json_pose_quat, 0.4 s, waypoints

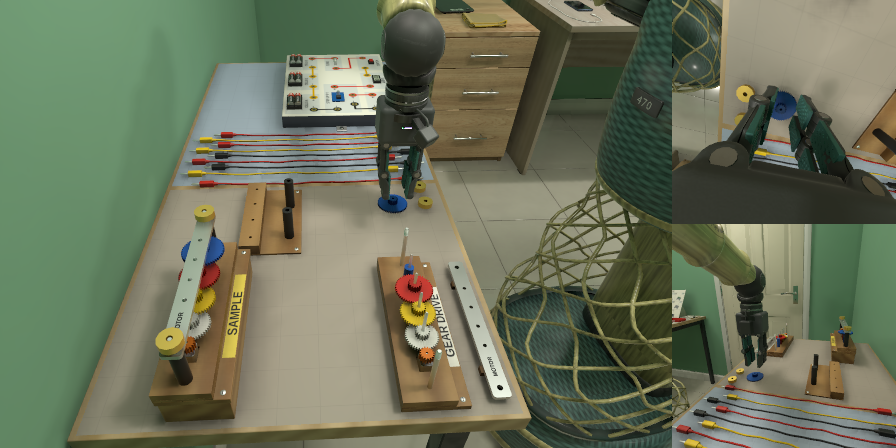R 602 -19 60, 0 1 -100, 99 -13 0, 27. Camera 817 577 499, -14 -75 -65, -98 18 1
{"arm": {"position": [0.602, -0.019, 0.060], "rotation": [0.002, -0.751, -0.660, -0.002], "gripper": 0.027}}

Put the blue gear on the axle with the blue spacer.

{"arm": {"position": [0.602, -0.020, 0.025]}}
